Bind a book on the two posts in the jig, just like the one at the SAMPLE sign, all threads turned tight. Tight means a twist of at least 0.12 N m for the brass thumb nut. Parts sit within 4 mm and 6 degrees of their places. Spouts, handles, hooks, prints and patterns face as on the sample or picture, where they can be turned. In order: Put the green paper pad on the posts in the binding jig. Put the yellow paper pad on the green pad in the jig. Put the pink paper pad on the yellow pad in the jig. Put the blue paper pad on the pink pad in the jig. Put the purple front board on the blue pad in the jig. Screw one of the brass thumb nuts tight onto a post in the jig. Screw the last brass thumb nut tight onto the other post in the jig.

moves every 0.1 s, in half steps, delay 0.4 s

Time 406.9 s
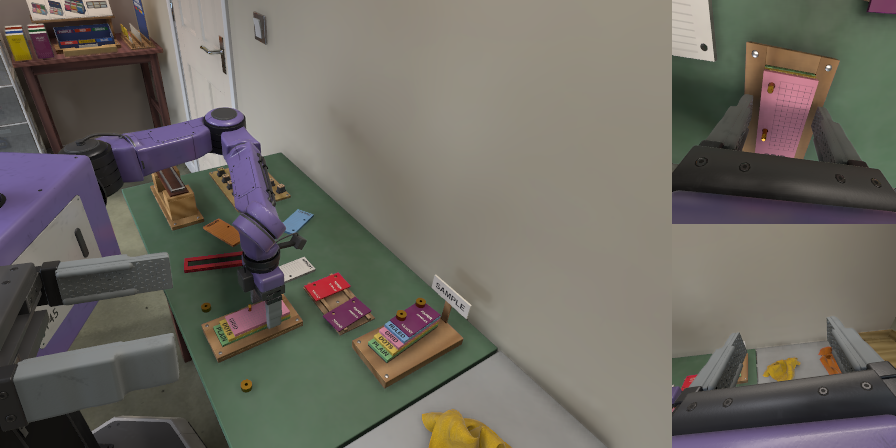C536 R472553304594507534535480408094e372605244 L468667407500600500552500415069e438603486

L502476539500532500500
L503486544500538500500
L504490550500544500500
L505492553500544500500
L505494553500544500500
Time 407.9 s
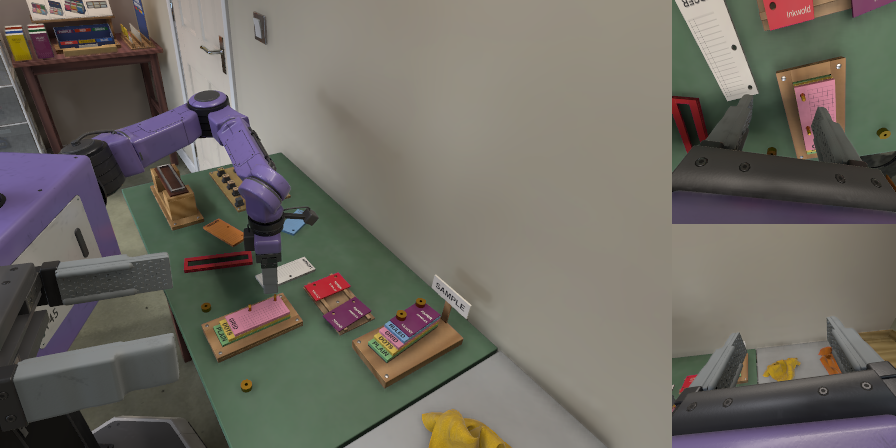C536 R472553304594507534535480409094e372605244 L469657422500600499512499401069e428596495

L503498552501544498500
L505498553501546498500
L505498553500544500500
L505500553502544501500
L505502553502544501500
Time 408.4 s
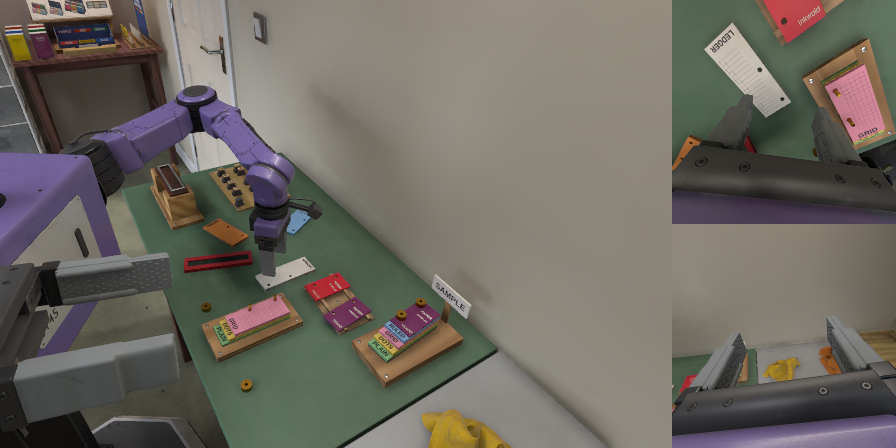C536 R472553304594507534535480409094e372605244 L470656434500600499476499403069e420596501

L505502553500546500500
L503502552500546500500
L503504552500546500500
L503504552501544498500
L505506553500544500500
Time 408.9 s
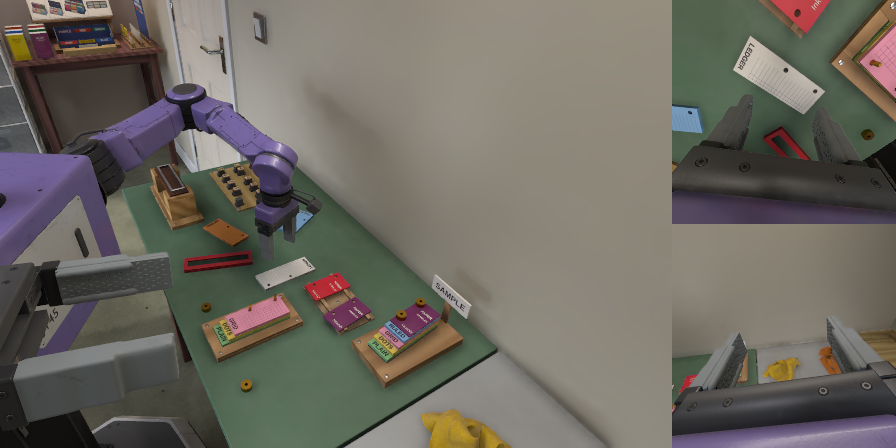C536 R472553304594507534535480409094e372605244 L471656446500600500444500417069e413596505

L506506551501544498500
L506506551502546501500
L505508553500544500500
L505508553500544500500
L503510552500544500500
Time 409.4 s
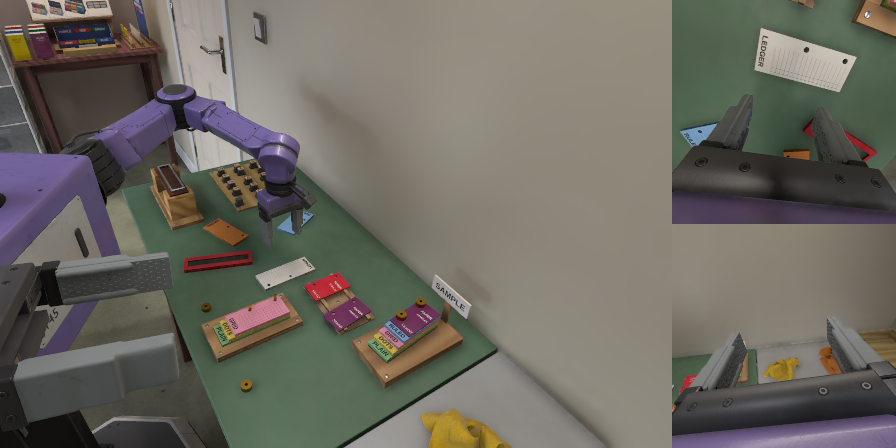C536 R472553304594507534535480409094e372605244 L472657458500600500419500442069e406598508

L505510553501546498500
L505510553501546498500
L505510553500544500500
L505510553502544501500
L505512553502544501500
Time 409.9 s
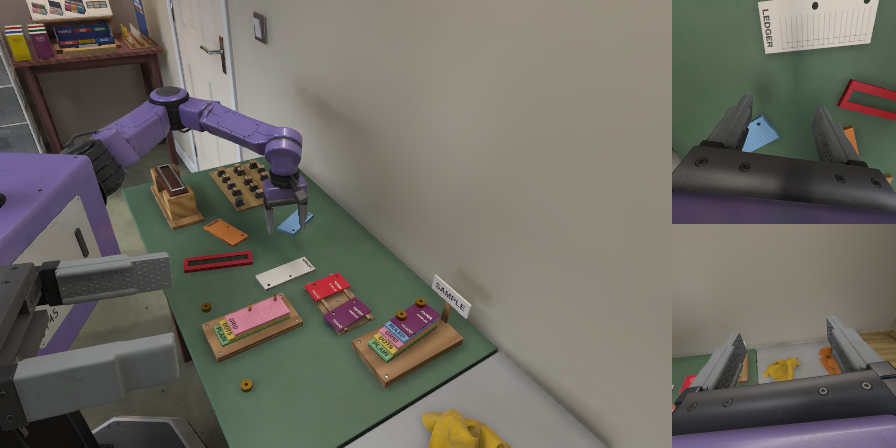C536 R472553304594507534535480409094e372605244 L473659470500600500404500473069e400600510

L503514552501546498500
L503514552500546500500
L504514550500546500500
L505512548500542500500
L504512543500536500500
